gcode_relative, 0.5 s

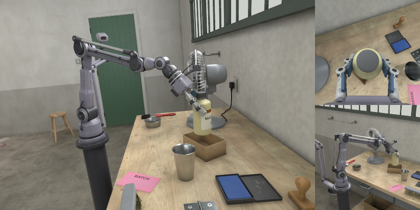R 535 -241 1080, 60 -26 -76, -41 -91 -1, 65. Camera 377 -974 1297, -2 97 -25, 100 0 -9

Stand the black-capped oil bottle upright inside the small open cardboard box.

G91 G1 X1.1 Y1.1 Z-34.9 A0.0 B0.0 C0.0 S56.9
